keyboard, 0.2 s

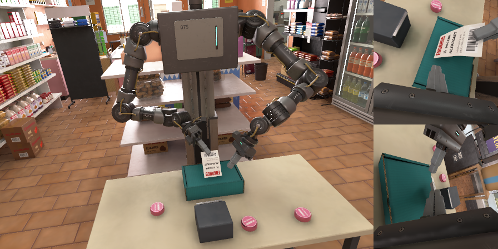R 48 570 916, 54 52 -66, 7 -81 -58, 0. L 140 612 866, -60 79 -13, -21 0 98, 0. Base. Camera 736, -3 42 91, 100 8 0

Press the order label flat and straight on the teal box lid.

R> x1
